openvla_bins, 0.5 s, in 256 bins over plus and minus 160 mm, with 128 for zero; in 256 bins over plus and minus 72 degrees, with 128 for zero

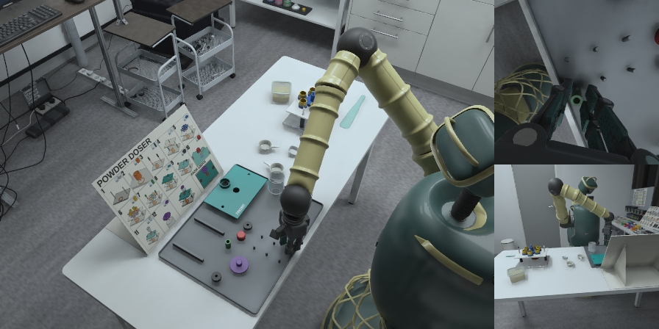R 136 250 1313, 1 66 75, -39 -69 62, 25. Base. Camera 1185, -1 -67 -75

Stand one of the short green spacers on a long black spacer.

128 129 129 128 128 128 20 128 128 128
